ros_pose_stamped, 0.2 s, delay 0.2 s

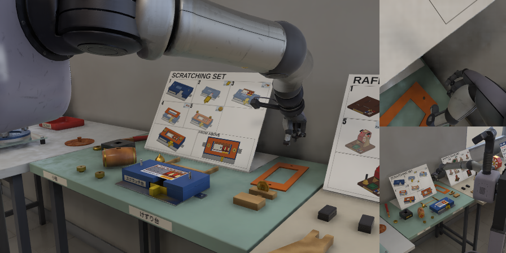R 658 -355 69, 0 0 -100, 97 -26 0, 30, tips 13 10 91, 13 68 92, 5 37 62, -8 33 55. Base. Camera -290 -397 315, 92 34 -20, 34 -94 -2
pose: {position: {x: 0.6579, y: -0.3548, z: 0.0689}, orientation: {x: -0.794, y: -0.608, z: 0.000, w: 0.003}}
gripper: {position: 0.0300}
thumb: {thumb_x: 0.0130, thumb_y: 0.0099, thumb_z: 0.0912}
index: {index_x: 0.0128, index_y: 0.0684, index_z: 0.0918}
middle: {middle_x: 0.0050, middle_y: 0.0367, middle_z: 0.0620}
ring: {ring_x: -0.0083, ring_y: 0.0333, ring_z: 0.0552}
base: {forward: 0.0000, left: 0.0000, turn_left: 0.000}

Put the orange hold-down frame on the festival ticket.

pose: {position: {x: 0.6590, y: -0.3557, z: 0.0578}, orientation: {x: -0.792, y: -0.610, z: 0.002, w: 0.000}}
gripper: {position: 0.0303}
thumb: {thumb_x: 0.0133, thumb_y: 0.0099, thumb_z: 0.0910}
index: {index_x: 0.0126, index_y: 0.0687, index_z: 0.0918}
middle: {middle_x: 0.0050, middle_y: 0.0367, middle_z: 0.0624}
ring: {ring_x: -0.0084, ring_y: 0.0332, ring_z: 0.0551}
base: {forward: 0.0001, left: -0.0001, turn_left: 0.000}
